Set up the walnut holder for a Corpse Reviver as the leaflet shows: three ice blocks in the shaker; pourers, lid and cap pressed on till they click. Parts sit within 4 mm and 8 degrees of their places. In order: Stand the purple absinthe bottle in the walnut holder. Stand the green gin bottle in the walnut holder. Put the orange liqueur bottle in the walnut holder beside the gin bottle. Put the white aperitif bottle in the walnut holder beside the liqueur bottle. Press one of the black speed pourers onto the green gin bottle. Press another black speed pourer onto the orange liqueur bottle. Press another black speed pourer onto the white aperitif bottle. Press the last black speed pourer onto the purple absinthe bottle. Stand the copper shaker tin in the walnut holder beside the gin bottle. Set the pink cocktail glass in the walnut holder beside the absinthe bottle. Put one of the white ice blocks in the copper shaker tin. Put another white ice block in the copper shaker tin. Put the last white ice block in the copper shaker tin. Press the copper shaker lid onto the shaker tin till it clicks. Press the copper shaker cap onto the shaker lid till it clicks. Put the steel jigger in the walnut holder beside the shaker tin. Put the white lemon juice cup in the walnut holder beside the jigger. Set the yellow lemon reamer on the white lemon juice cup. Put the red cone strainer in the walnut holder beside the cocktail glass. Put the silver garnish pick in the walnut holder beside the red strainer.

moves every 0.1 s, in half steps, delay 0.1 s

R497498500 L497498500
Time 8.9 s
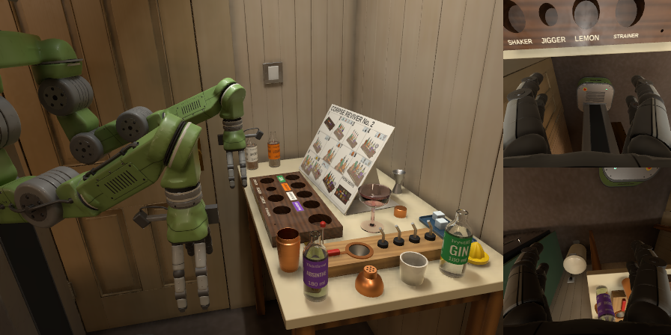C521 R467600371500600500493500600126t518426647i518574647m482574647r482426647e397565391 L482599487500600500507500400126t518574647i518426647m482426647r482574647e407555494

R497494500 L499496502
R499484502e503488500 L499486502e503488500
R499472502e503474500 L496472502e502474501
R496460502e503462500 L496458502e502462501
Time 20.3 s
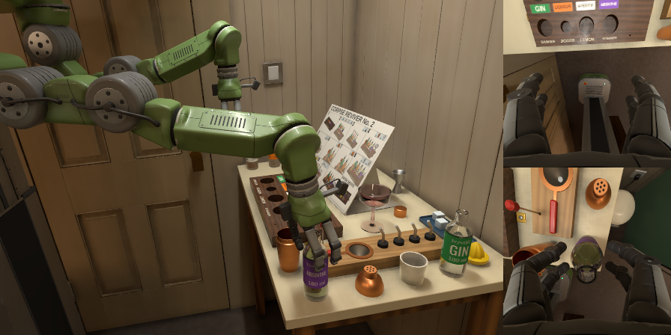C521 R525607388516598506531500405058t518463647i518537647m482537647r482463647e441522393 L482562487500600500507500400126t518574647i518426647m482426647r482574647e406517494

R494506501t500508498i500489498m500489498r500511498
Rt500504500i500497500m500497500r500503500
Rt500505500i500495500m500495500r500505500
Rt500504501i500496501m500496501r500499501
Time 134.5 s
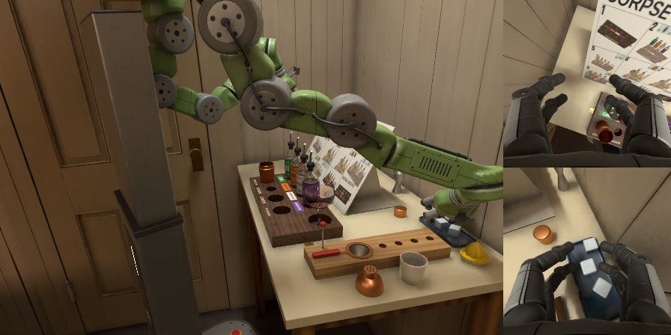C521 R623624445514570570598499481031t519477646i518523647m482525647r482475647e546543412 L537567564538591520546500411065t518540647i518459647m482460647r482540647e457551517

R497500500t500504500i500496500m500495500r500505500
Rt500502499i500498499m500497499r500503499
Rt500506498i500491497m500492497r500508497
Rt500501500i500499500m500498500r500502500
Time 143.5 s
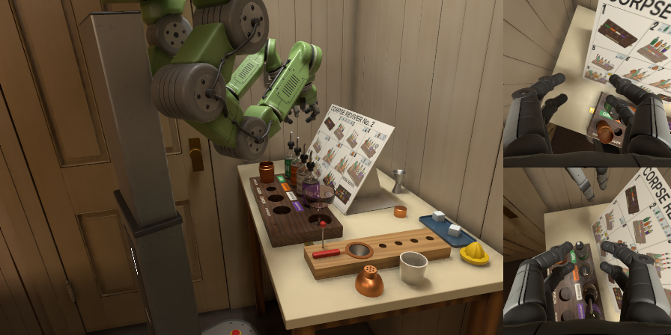C521 R538561514504575566600500495041t519472647i518529647m482529646r482471646e491550421 L537567564538591520546500411065t518540647i518459647m482460647r482540647e458551517

R611472446496532499500e537492525
R610478440497530500500e536490516
R608486436498530499500
R605496428498532499500
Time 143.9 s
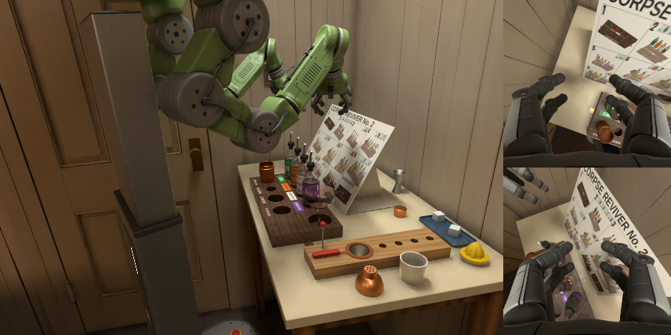C521 R566555501519577561596500471041t519472647i518529647m482529646r482471646e500548427 L537567564538590520546500411065t518540647i518459647m482460647r482540647e458551517

R601502422501532498500
R596510416503532497500
R592516412503530497500
R587522408503530497500
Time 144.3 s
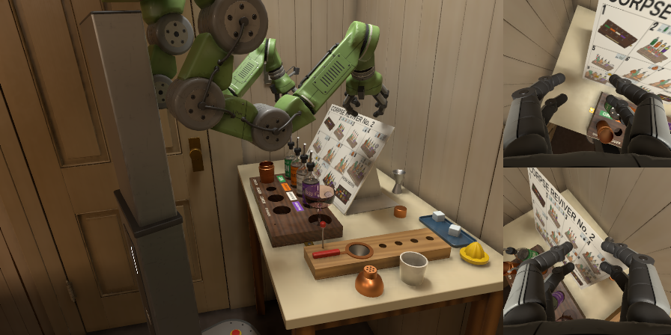C521 R587556484533576556587500450041t519472647i518529647m482529646r482471646e505548426 L537567564538590520546500411065t518540647i518459647m482460647r482540647e457551517

R583532407504532495500e517522488 Le502498501
R577544408504532495500
R570558410504532495500
R562572417503530493500
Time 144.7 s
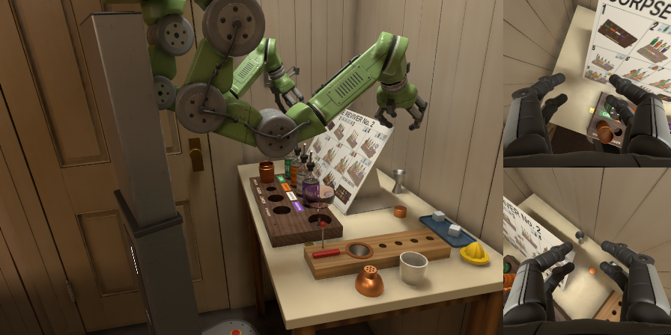C521 R605564465545574549574500432041t519472647i518529647m482529646r482471646e508552423 L537567564538591520546500411065t518540647i518459647m482460647r482540647e457551517

R556584422503530493500
R551594428502528494500
R546602434502524494500
R539608442502520494500
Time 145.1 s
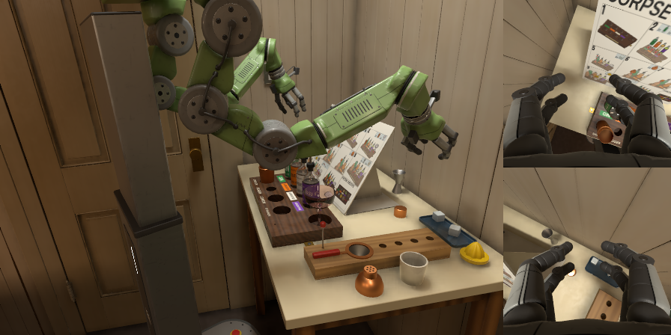C521 R617582449557571541559500419041t519472647i518529647m482529646r482471646e507559421 L537567564538590520546500411065t518540647i518459647m482460647r482540647e457551517

R537610448501516496500
R533606452501512496500
R527598457
R518576468500504497500
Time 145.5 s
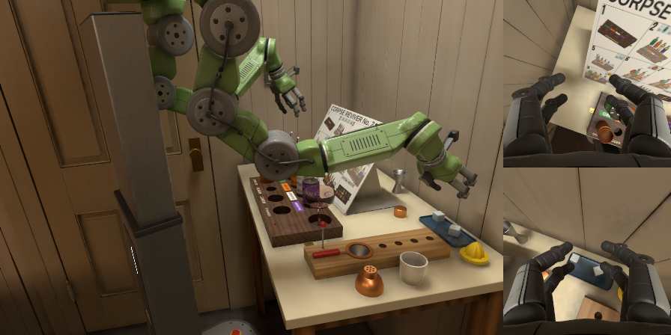C521 R625604438562569537551500414041t519472647i518529647m482529646r482471646e510564420 L537567564538590520546500411065t518540647i518459647m482460647r482540647e457551517

R512552479
R504528488
hold
hold
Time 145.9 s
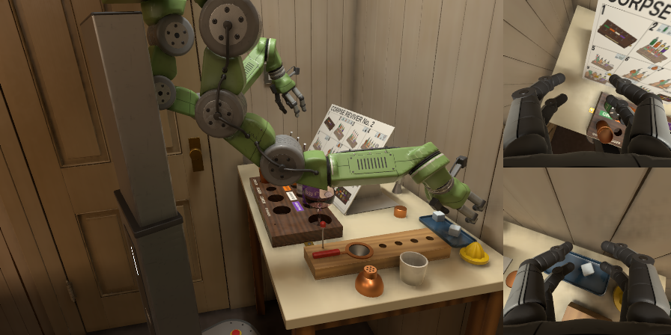C521 R628614435563569536550500413041t519472647i518529647m482529646r482471646e512565419 L537567564538591520546500411065t518540647i518459647m482460647r482540647e457551517

hold
hold
hold
R499498502
hold
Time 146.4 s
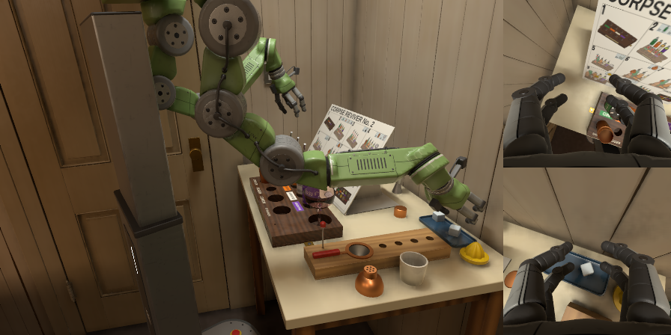C521 R628614435563569536550499413041t519472647i518529647m482529646r482471646e512565419 L537567564538591520546500411065t518540647i518459647m482460647r482540647e457551517

hold
R497498500
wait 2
R497512500e504486501 Le498490499
R497526500500502503500e507488501
R497536500e507498501
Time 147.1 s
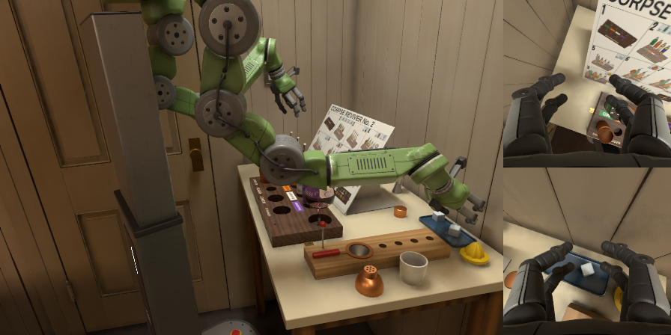C521 R628616435563569536550500413041t519472647i518529647m482529646r482471646e512563419 L537567564538591520546500411065t518540647i518459647m482460647r482540647e457549516

R497540500t500503500i500497500m500498500r500502500e506510499
R500530500t500505500i500495500m500492500r500508500
R498520499m500490500r500510500
R498508499t500505500i500495500m500496500r500504500
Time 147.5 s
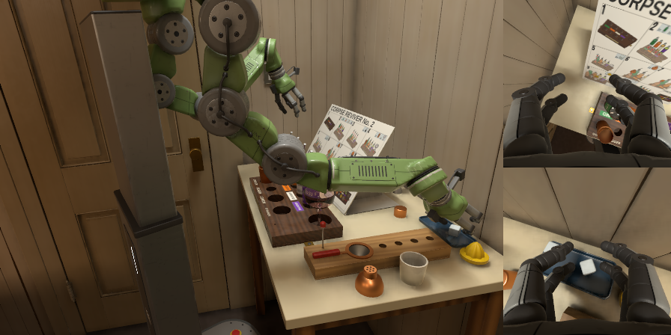C521 R628623435562570535549500413037t519474647i518527647m482527646r482473646e513565419 L537567564538591520546500411065t518540647i518459647m482460647r482540647e457550517

Rt500505500i500495500m500496500r500505500
Ri500495500
Rt500502499i500496499m500495499r500505499
R497498500t500506498i500491497m500490497r500510497
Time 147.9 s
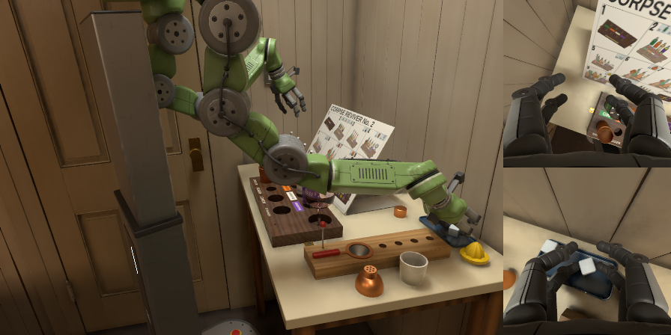C521 R628624435563570535549500413025t519480646i518521647m482520646r482480646e513565419 L537567564538590520546500411065t518540647i518459647m482460647r482540647e457550517

Rt500501500i500498500m500498500r500502500
Rt500504499i500495498m500494498r500506498
Rt500499502i500501502m500501501r500499501
Rt500500501i500499500m500497499r500503499
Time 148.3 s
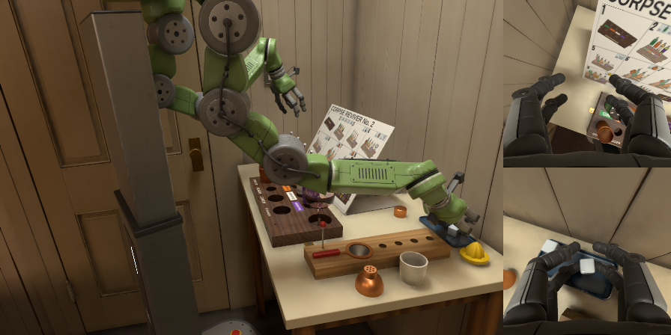C521 R628624435563570535549500413017t519483646i518516645m482519646r482481646e513565419 L537567564538591520546500411065t518540647i518459647m482460647r482540647e457550517

Rt500503499i500495499m500492498r500508498
Rt500507497i500490496m500487495r500513495
R497496500i500490496m500487495r500513495
R497482500
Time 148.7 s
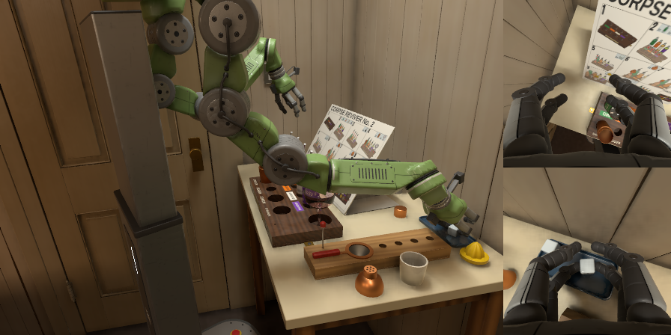C521 R628624435563570535549500413006t519488644i518510644m482518646r482482646e513565419 L537567564538591520546500411065t518540647i518459647m482460647r482540647e457550517

R497462500i500498499m500488496
R496438505t500494503i500510505m500499501r500501501
R492418509
R489404520499500502500i500509504m500498501r500502501
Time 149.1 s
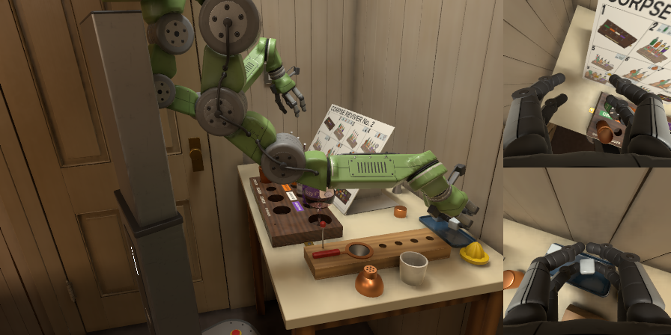C521 R628617435563570535549500413003t519489644i518507643m482518646r482482646e512563419 L537567564538591520546500411065t518540647i518459647m482460647r482540647e457550517

R483398530497500503500m500497500
R477392541498500506500m500496499r500504499
R471390551498498506500
R465392559498496506500m500495499r500504499
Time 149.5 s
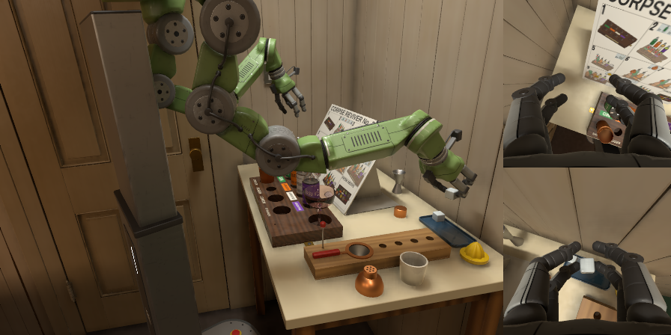C521 R624596441561571534549500413016t519484647i518516647m482519648r482481648e509559421 L537567564538591520546500411065t518540647i518459647m482460647r482540647e457550517

R460398565497496507500r500505499e501476514 Le502498501
R455404569497492507500m500495498r500505498
R451408573497486507500m500495498
R446414577497482507500m500494498r500506498
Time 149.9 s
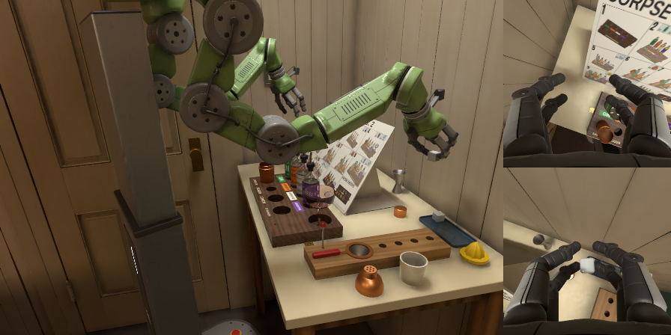C521 R615572456556575534552499415017t519484647i518516647m482518647r482482648e509551424 L537567564538591520546500411065t518540647i518459647m482460647r482540647e457550517

R439422579497480507500m500494498r500506498
R430432580497478507500
R425440581498476506500r500507498
R415454580498476506500m500493498
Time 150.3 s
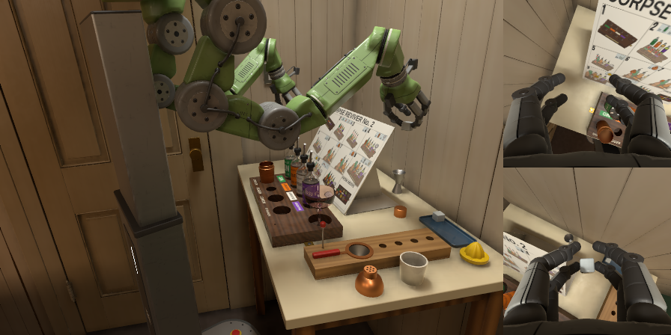C521 R604558471549578538562499422017t519484647i518516647m482518647r482482647e508546427 L537567564538591520546500411065t518540647i518459647m482460647r482540647e457550517

R407468580497476503500r500507497
R403484579499476502500m500493497r500508497
R398498575500476503500
R395510572502476501500m500492497
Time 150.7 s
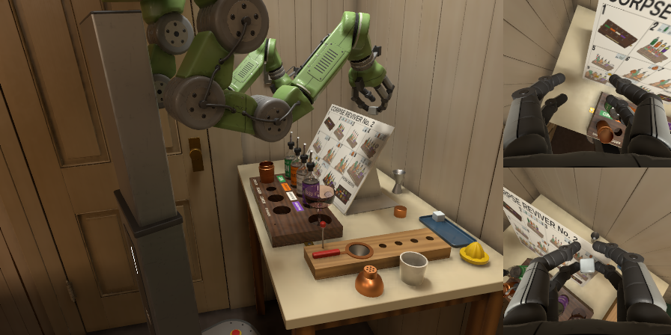C521 R582550490540580545576499434017t519484647i518516647m482518647r482482647e501543428 L537567564538591520546500411065t518540647i518459647m482460647r482540647e457550517

R395522569503474500500
R396532565506474499500r500508497
R396538562506476499500m500491497
R394540561506476499500r500509497
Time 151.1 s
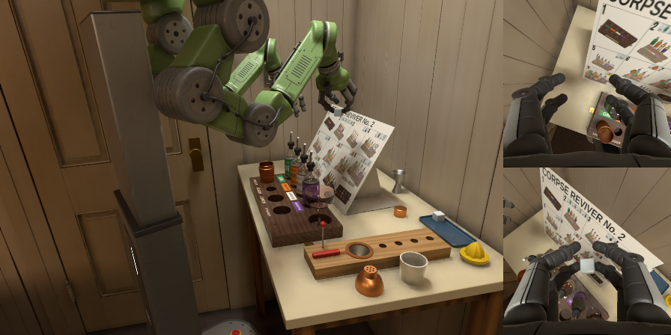C521 R560555504532579553586499448017t519484647i518516647m482518647r482482647e493546424 L537567564538591520546500411065t518540647i518459647m482460647r482540647e457550517

R394540558508474499500
R392538554510474498500
R392538551510474498500m500490497
R393544547508476499500r500510497
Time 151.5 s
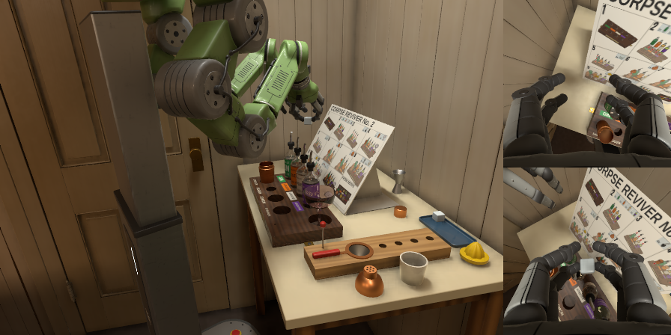C521 R540562515525576560592500462017t519484647i518516647m482518647r482482647e489550419 L537567564538591520546500411065t518540647i518459647m482460647r482540647e457550517

R395552544508478499500
R404572536508482499500m500490497
R418588529508486499500m500489497
R434596521
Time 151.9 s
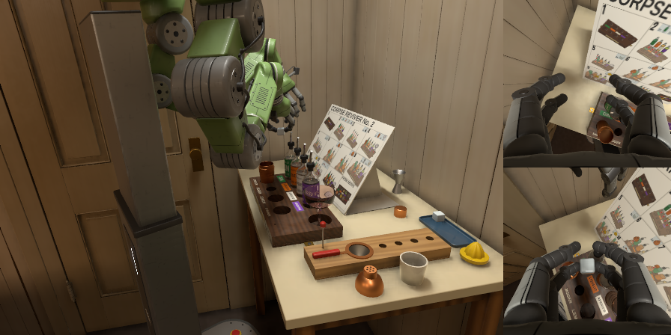C521 R517576526516571568597500477017t519484647i518516647m482518647r482482647e488556411 L537567564538591520546500411065t518540647i518459647m482460647r482540647e457550517

R449596515r500511497
R464576510503498500500
R477554507
R489538501m500489496r500512496
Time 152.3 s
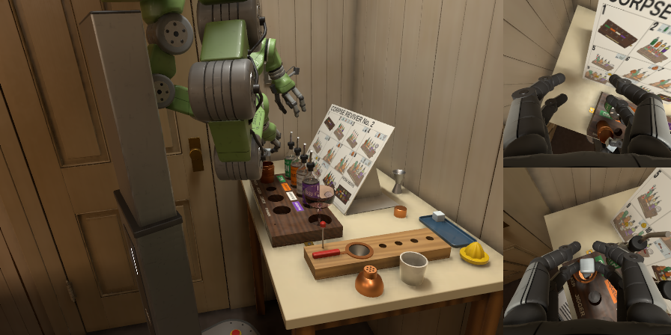C521 R508593529515570570598500480017t519484647i518516647m482518647r482482647e489559409 L537567564538591520546500411065t518540647i518459647m482460647r482540647e457550517

R496526499m500488496
R497520497
R498514499
R498508499r500513496
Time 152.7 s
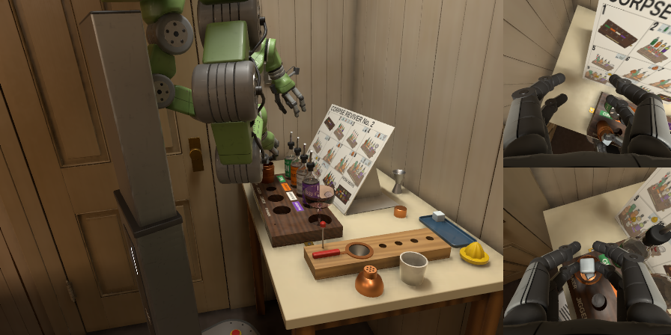C521 R506599530515570570598500480017t519484647i518516647m482518647r482482647e489560409 L537567564538591520546500411065t518540647i518459647m482460647r482540647e457550517

R498504499
Rm500487496r500513495
hold
Rm500487495r500513495
